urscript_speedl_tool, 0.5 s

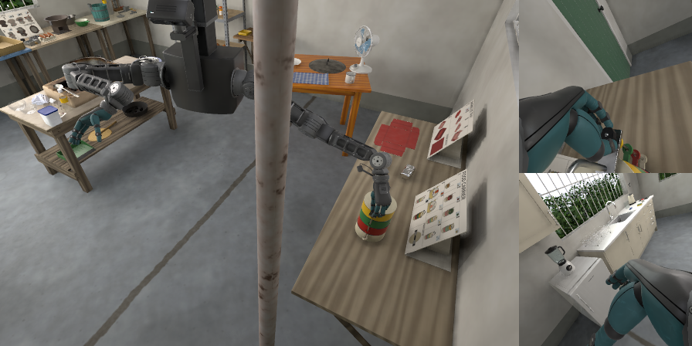R -662 661 943, -4 55 -83, -98 12 13, 96, tips 15 -12 123, 21 106 124, 4 106 125, -13 107 122. L 487 988 865, 1 100 -1, -5 1 100, 16, tips 17 -30 124, 23 -62 125, 4 -61 125, -10 -43 55. Base. Camera 1219, 0 66 75, 100 1 0

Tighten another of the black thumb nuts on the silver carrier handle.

speedl(in_tool([0.000, 0.000, 0.000, 0.00, 0.00, 0.00]), a=5) # right
rq_move(0) # right
set_thumb([0.000, 0.000, 0.000]) # right
set_index([0.000, 0.000, 0.000]) # right
set_middle([0.000, 0.000, 0.000]) # right
set_ring([0.000, 0.000, 0.000]) # right
speedl(in_tool([0.000, 0.000, 0.000, 0.00, 0.00, 0.05]), a=5) # left
rq_move(203) # left
set_thumb([0.005, 0.067, 0.028]) # left
set_index([0.005, -0.035, 0.012]) # left
set_middle([-0.003, -0.034, 0.016]) # left
set_ring([0.000, 0.000, 0.000]) # left
set_base([0.000, 0.000, 0.000])
